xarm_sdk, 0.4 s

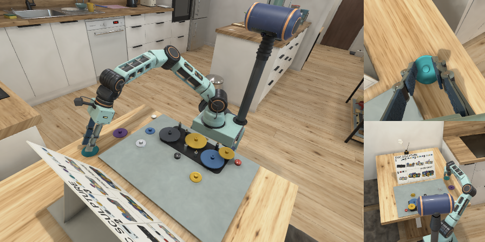R 654 -291 805, 46 -15 -87, -33 -94 -1, 34. Base. Camera 931 282 1372, -69 -38 -61, -54 84 9
arm.set_servo_cartesian([654.4, -290.7, 804.8, -179.6, -29.0, -19.4])
arm.set_gripper_position(209)
base.move(0.0, 0.0, 0.0)

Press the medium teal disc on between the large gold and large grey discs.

arm.set_servo_cartesian([653.8, -289.6, 787.4, -179.5, -29.0, -19.7])
